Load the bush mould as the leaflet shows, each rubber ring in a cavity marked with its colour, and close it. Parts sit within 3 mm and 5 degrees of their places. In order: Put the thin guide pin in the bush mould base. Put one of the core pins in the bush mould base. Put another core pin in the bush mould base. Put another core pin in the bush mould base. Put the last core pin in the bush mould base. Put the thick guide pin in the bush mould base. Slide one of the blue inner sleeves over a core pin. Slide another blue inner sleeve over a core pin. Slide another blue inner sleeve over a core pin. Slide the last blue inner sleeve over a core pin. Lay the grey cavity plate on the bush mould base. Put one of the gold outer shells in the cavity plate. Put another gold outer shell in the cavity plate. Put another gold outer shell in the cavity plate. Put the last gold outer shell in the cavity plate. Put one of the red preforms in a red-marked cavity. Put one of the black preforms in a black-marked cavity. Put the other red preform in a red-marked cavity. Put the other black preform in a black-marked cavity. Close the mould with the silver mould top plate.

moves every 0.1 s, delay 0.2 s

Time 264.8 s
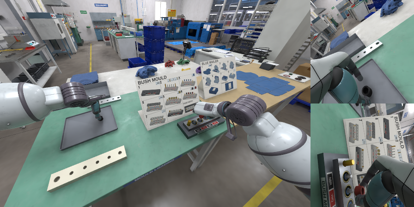C539 R567604355533579551417499555010t522537653i523579655m509555581e640611241 L412615368500600500538500408029t521476653i522407655m509445593e336540268 E505539

hold
hold
R500508499
R500515497500500501500
R500518497500502501500
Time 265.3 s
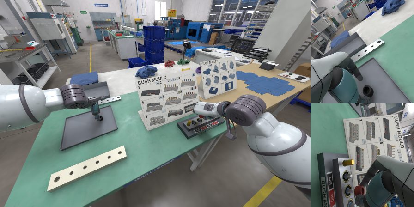C539 R567605355533579551417499555010t522537653i523580655m509555581e640611241 L410616368500600500539500408029t521476653i522407655m509445593e335541267 E505539

R500513499500504501500
R498509501500510500500
R498505502500516500500
R497502502500520500500i501493499m500500501
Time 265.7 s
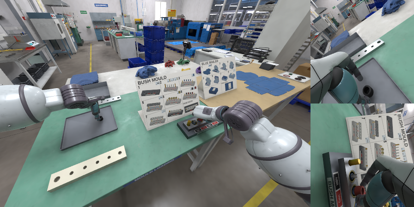C539 R567611354533580550418498557010t522537653i523580655m509555581e639613237 L410616368500600500539500408029t521476653i522407655m509445593e335541267 E505539

R497500501500521500500t501507499m499500500
R497500501500520499500t500508499i501491498m500500499
R498501501500520499500t501510498i502490497m500500498
R498501502500520500500t501511497i502489497
